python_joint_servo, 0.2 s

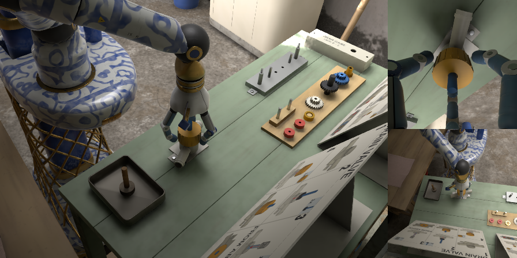R joints 36 48 74 115 -54 61 -130, 447 134 57, 0 2 -100, -97 -24 -1, 63, tips 0 -39 146, 35 20 146, -34 20 146. Torso joints 482. Camera 937 -275 717, -53 46 -71, 63 78 3
arm.servo_j([0.634, 0.843, 1.299, 2.007, -0.938, 1.071, -2.275])
arm.gripper.move(0.063)
arm.move_thumb(0.000, -0.039, 0.146)
arm.move_index(0.035, 0.020, 0.146)
arm.move_middle(-0.034, 0.020, 0.146)
torso.move(0.482)

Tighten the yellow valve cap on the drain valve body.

arm.servo_j([0.660, 0.926, 1.375, 2.009, -1.018, 1.143, -2.558])
arm.gripper.move(0.059)
arm.move_thumb(0.000, -0.036, 0.146)
arm.move_index(0.032, 0.019, 0.146)
arm.move_middle(-0.031, 0.018, 0.146)
